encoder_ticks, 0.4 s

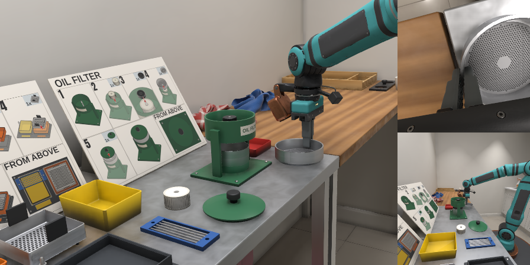R joints 35 -12 123 0 69 -35, 426 -258 30, 0 0 -100, 0 100 0, 5. Camera -23 837 401, 58 -77 -27, -81 -58 -6
2447,1909,3452,2046,2832,1649,5

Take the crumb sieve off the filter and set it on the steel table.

2450,1907,3454,2051,2827,1645,32
